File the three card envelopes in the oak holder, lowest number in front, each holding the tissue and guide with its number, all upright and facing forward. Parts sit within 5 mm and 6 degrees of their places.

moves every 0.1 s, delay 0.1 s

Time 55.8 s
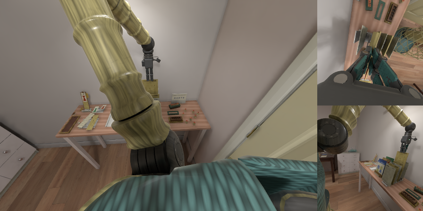C541 R485583438500600490506490401005e451468343 E415541

R493448496503500500500
R488449491503500500500
R481459482
R472475471499500500500e481496464
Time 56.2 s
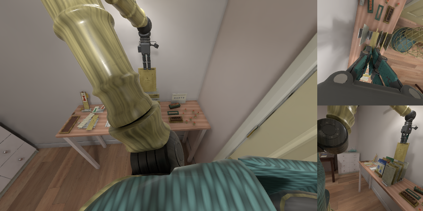C541 R480562433500600495506495400005e448463328 E415541

R466493464497500500500
R463506462496500500500
R464514464496500500500
R464518468496500500500
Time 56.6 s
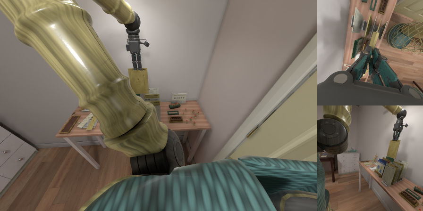C541 R465563418501600490506490401005e439463314 E415541

R465522476
R466526486498500500500
R472525493
R479520497
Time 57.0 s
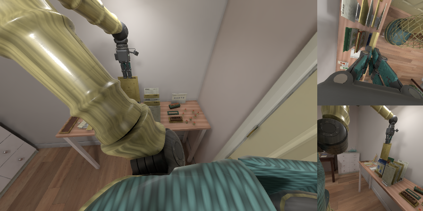C541 R450573411502599487506487401005e430467309 E415541

R487512498
R495504499
R499500499
hold
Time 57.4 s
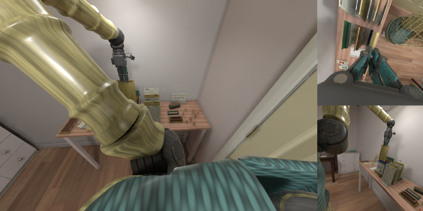C541 R446576410501599487506487401005e429469310 E415541

hold
R500503505501500500500
R500508510502500500500
R500514507
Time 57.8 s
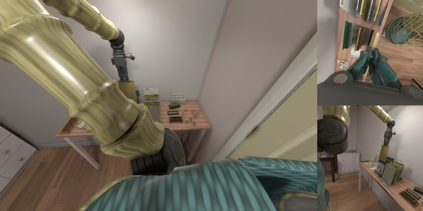C541 R446579413501599489506489401005e428469312 E415541

R500519501
R501524497
R501530495500500500500
R501539494499500500500e491511516
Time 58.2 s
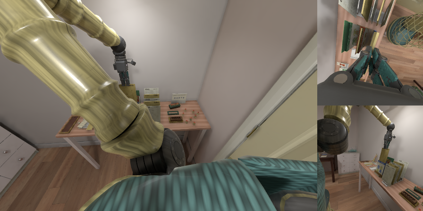C541 R446591412501599489506488401005e427472317 E415541

R501546494
R500549493499500500500
R501547492
R501538492
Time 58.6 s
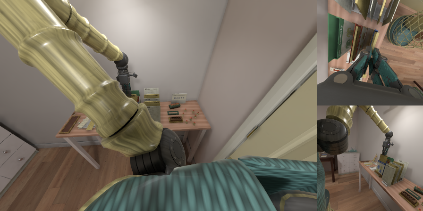C541 R447611409501599487506487401005e423478326 E415541

R500527494
R500514496
hold
R500499500
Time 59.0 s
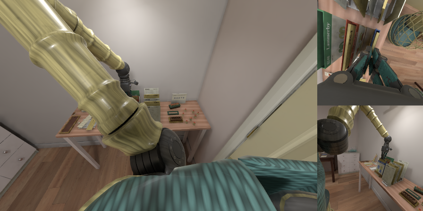C541 R447618408501599487506487401005e423480330 E415541

hold
R500498500500500500512
R500491501
R501483503
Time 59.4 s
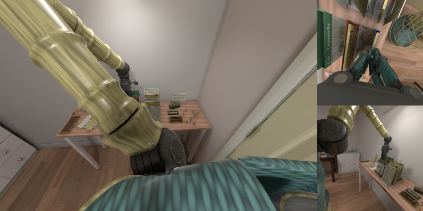C541 R447617408501599486506486401018e423479329 E415541

R511478507
R523479512499500500500
R534488518
R541497522499500500500e517501527
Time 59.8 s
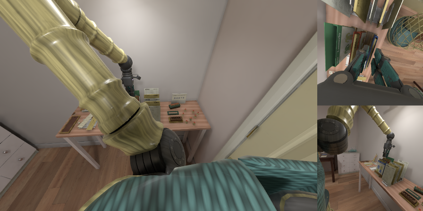C541 R458609415501599486506486401018e429476332 E415541

R543500522499500500500
R543500521499500499500
R544499521
R544501520499500500500
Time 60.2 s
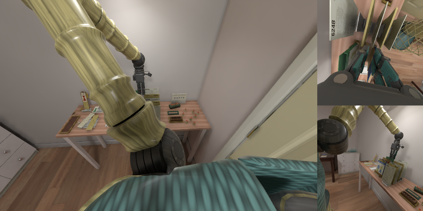C541 R475609423501599484506484401018e438477346 E415541

R538508516
R530515511
R516517504500500499500
R505515499
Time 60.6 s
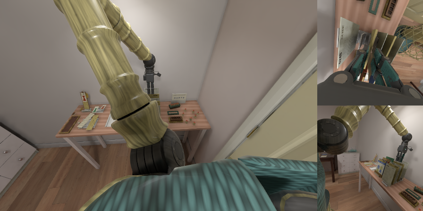C541 R488614428500598483506483402018e446480356 E415541

R500509497
R500503498
hold
hold
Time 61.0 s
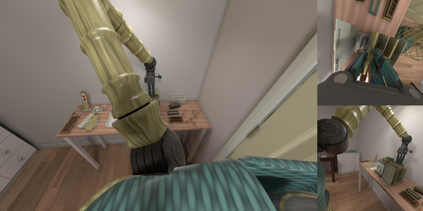C541 R489617428501599483506483402018e446481358 E415541

R499499499500500500482
hold
hold
hold
R500497500
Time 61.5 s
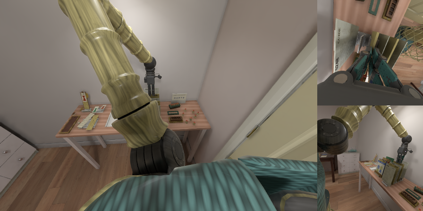C541 R488617428501599483506483402005e446481358 E415541

R499486501
R497473502
R496459503501500500500
R495450504
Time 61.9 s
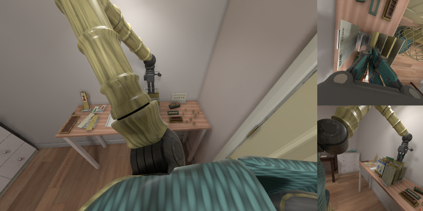C541 R487606429501599484506484402005e445477351 E415541

R495446503501500500500
R496446504501500500500
R495446506501500500500
R493446506501500500500
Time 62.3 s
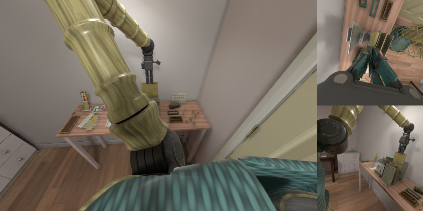C541 R486585431501599485506485401005e444471341 E415541

R487448507501500500500
R479453508501500500500e492497484
R465468511501500500500
R453485513
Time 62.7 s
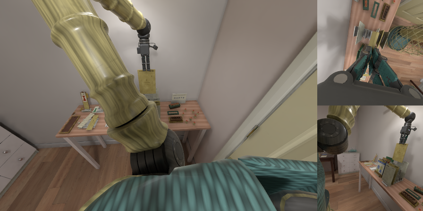C541 R475563436501599488506488401005e440469334 E415541

R449500512
R450509510
R454514506
R460517503
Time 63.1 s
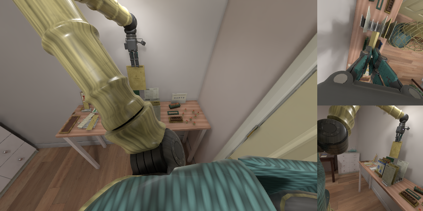C541 R457564440502599487506487401005e432475334 E415541

R469516501
R478513500e487509500
R489507499
R497502499
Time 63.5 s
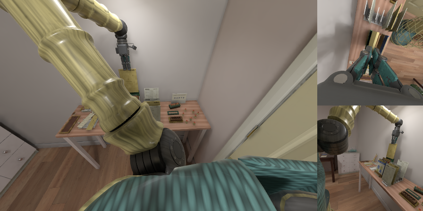C541 R444571440501599487506487401005e427479334 E415541

hold
hold
hold
R501502506
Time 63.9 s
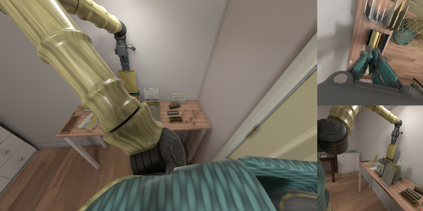C541 R444571441501599487506487401005e427479334 E415541

R502506511
R501512508500501500500
R501518502
R500524497500500500500
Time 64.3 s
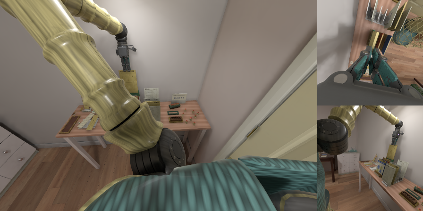C541 R444576444501599487505487401005e427481338 E415541

R500529495
R501538494499500500500
R502547493
R501562492499500498500e486522514
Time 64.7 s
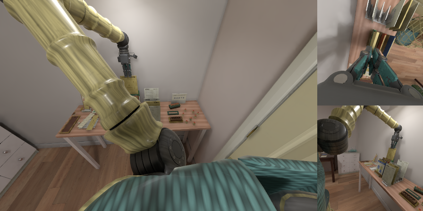C541 R444592442500599486505486401005e425485344 E415541

R498553494499500499500e488520512
R500538493
R502526493
R502513496
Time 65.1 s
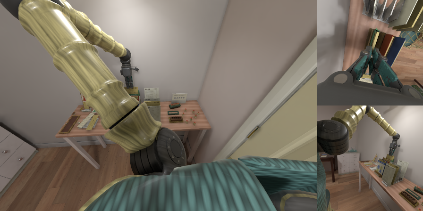C541 R445610439501599484505484401005e422491347 E415541

hold
hold
R500499500
R500497499500500500512
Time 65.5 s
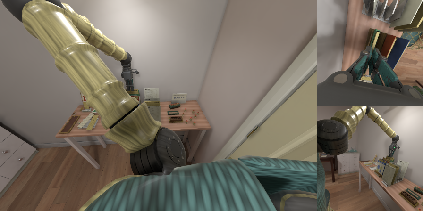C541 R445612439501599484505484401005e422492348 E415541

R500491500
R501484502
R510480504
R521479506
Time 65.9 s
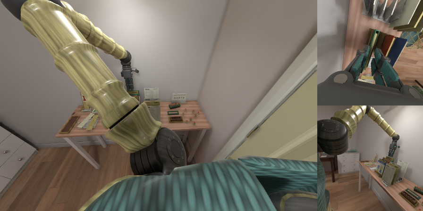C541 R445608439501599484505484401018e423490347 E415541

R534488509
R543498510499500500500
R548503510
R549504509e520501522
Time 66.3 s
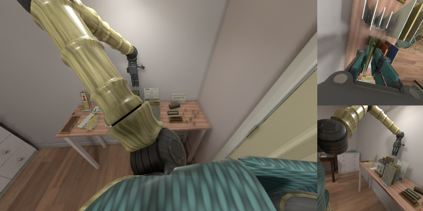C541 R461604444501599484505484401018e432487354 E415541

R548504508
R546505507500499500500
R539511505
R528517502499500500500
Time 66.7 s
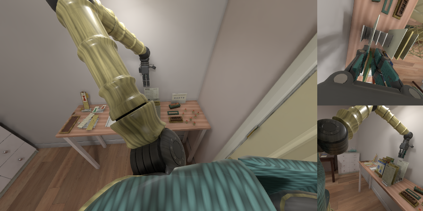C541 R482607447500599483506483402018e442488364 E415541

R513518499
R504515497
R501508497
hold
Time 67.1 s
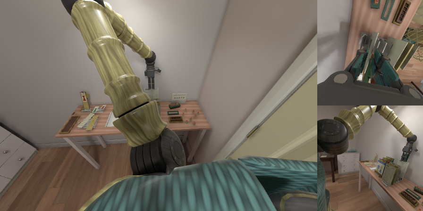C541 R488615447500598482506482402018e444490367 E415541

hold
R498497497
R498498497500500499482
hold
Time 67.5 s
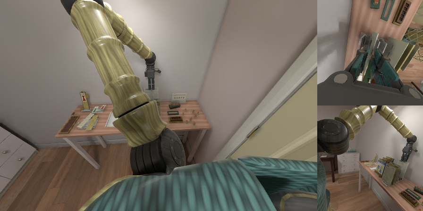C541 R487614446501598482506482402018e443490365 E415541

hold
hold
R500499502
R499490503501500501500
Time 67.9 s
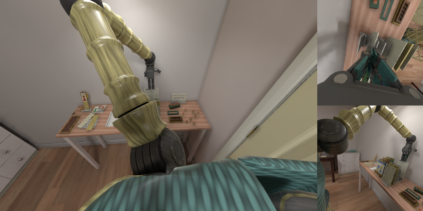C541 R487614447501598482506482402002e443490367 E415541

R498477502
R497463500501500500500
R495453500502500500500
R494446500
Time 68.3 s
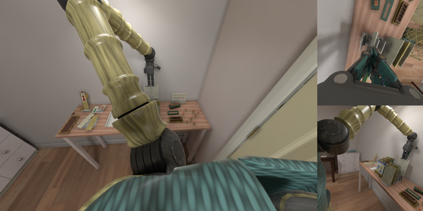C542 R486603447501599484506484402002e443484357 E415541

R495444499501500500500e497490485
R494444500502500500500
R491446501
R484450499501500500500
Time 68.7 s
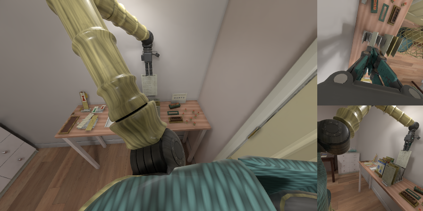C541 R483579447501599487506487401002e442477347 E415541

R476458496501500500500
R464475491
R455494487
R452507484e474506478
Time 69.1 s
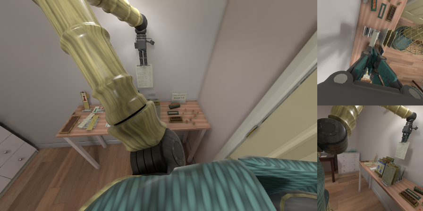C541 R471563446501599488506488401002e436475340 E415541

R454510483e474509481
R458513486
R464515492
R472515498
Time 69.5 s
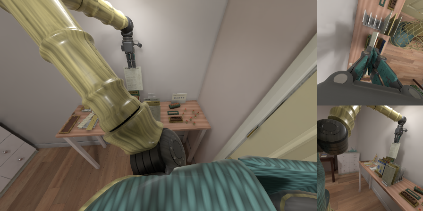C541 R449569440501599488506488401002e425480334 E415541

R481512500
R491506499
hold
hold
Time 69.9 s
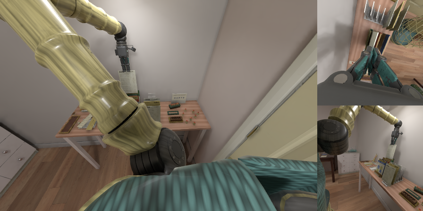C541 R444572440501599488506488401002e423481333 E415541

hold
R500503506
R501507510
R502513507
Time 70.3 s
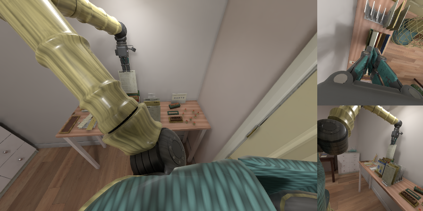C541 R444574442501599487506487401002e424482336 E415541

R502517501
R501522497499500500500
R501528496e493510508
R501538495499500500500e491513509
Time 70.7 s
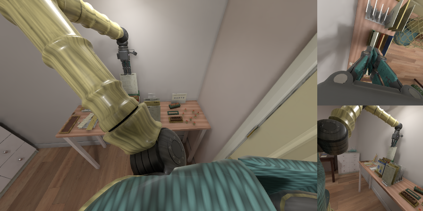C541 R445582443501599486506486401002e422485340 E415541

R500545493498500500500
R501548492
R501545492
R501537492500501500500
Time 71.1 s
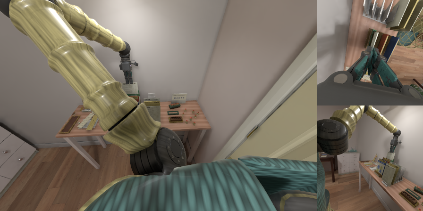C541 R445605439501599484506484401002e420492345 E415541

R501527494
R500514496500500500500e496507503
hold
R500498499
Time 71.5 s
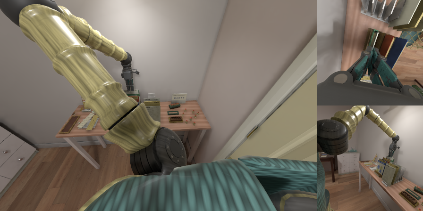C541 R445613437501599484505484402002e418494347 E415541

hold
hold
hold
R500490501500500500512
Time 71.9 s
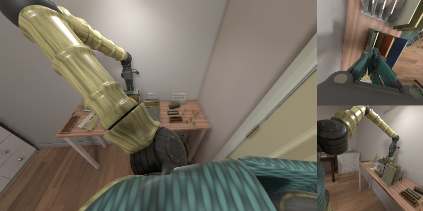C541 R445612438501599484506484401002e418494347 E415541

R502482501
R514480496
R527485491
R538495486
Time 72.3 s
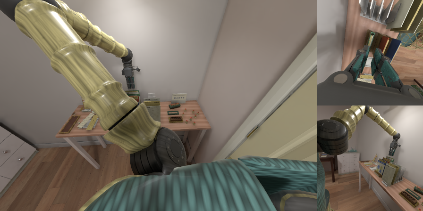C541 R451605437501599484506484401018e422490345 E415541

R544505482e512491503
R546509480
R546509480
R546509480499499499500
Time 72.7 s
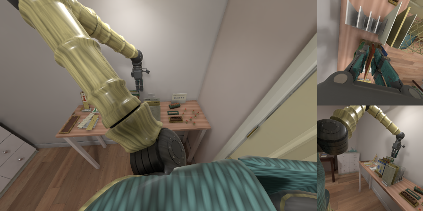C541 R471608428500599484506484401018e429485347 E415541

R545510480
R538515482
R530520484
R517521489
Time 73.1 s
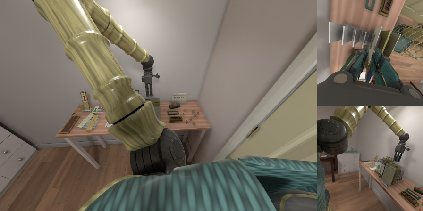C541 R488615420501599483506483402018e436483352 E415541

R505518494e499507509
R500509498
hold
R500499499
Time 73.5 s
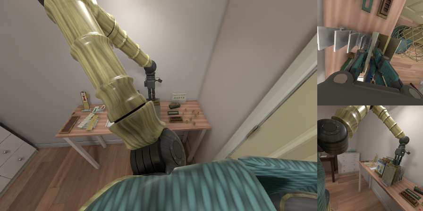C541 R489620419501599483506483402018e437484354 E415541

hold
R499500499500500500482
R499500500
hold
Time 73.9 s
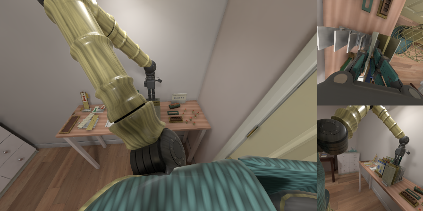C541 R489620419501598483506483402002e436485354 E415541

hold
R500497500
R499486501
R498473502501500500500
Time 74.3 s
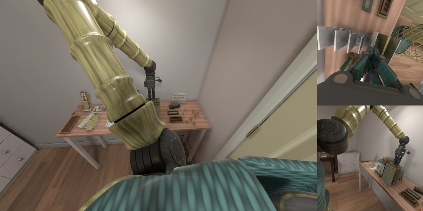C541 R489618419501598483506483402002e436484353 E415541

R496459502
R495450503501500500500
R495446504501500500500
R495446504501500500500e496487473
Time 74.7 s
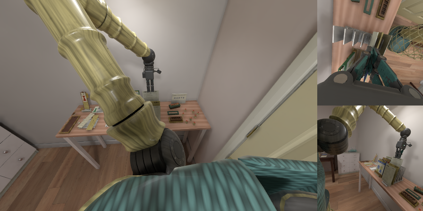C541 R487597421501599485506485401002e435477342 E415541

R495446504501500500500e496489474
R493446503501500500500e498489475
R485448499501501500500e496490472
R477454494501500500500e491493468
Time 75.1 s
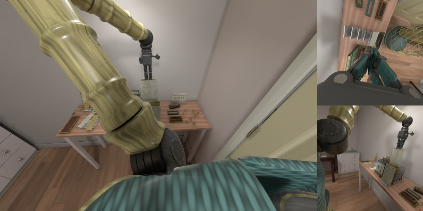C541 R482571422501599487506487401002e433472329 E415541

R465472485e484499466
R455491478500500500500e478504465
R452505476e476508468
R454512479e477510473
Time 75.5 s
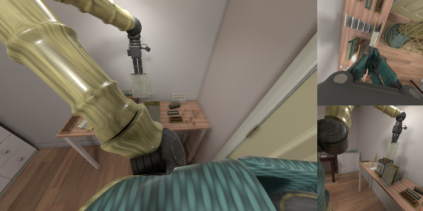C541 R465568414502599488506488401002e424473314 E415541

R458517485e480511482
R463520491e483512490
R471519496e487511496
R479515499
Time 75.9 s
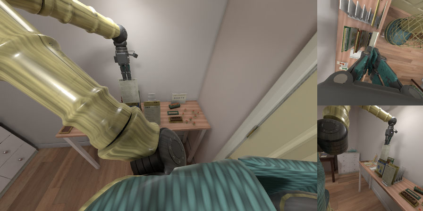C541 R449575410502599487506487401002e415479308 E415541

R489507500
hold
hold
hold
